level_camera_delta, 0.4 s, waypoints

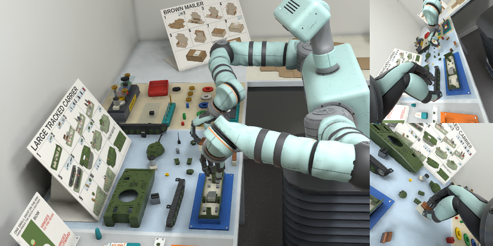R -14 831 1254, 0 100 0, -95 0 30, 10, tips 13 29 104, 18 52 105, 4 51 105. L 11 715 918, 0 100 0, 40 0 -92, 26, tips 13 -20 104, 18 -59 105, 4 -58 105. Base. Camera 919, -4 52 85, 100 9 0

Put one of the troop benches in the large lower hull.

R500477500500500500490t501510497i500494498m500497499 L500500500500500500501t500500500i500500500m500500500 B500500500
